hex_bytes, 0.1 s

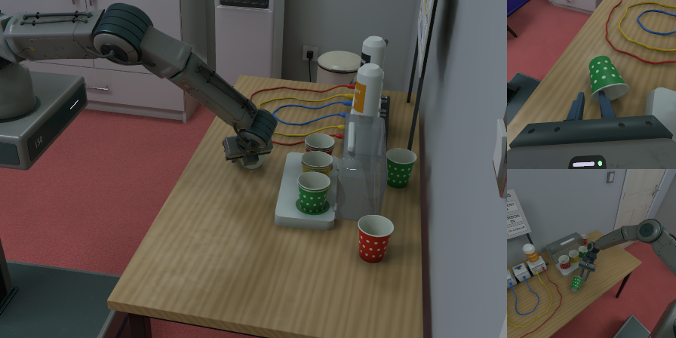R -18 810 1350, -18 73 66, 96 -3 28, 26. Base. Camera 856, 1 53 85, 100 -2 0

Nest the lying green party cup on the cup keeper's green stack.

7F87FE810800800800C32800800800
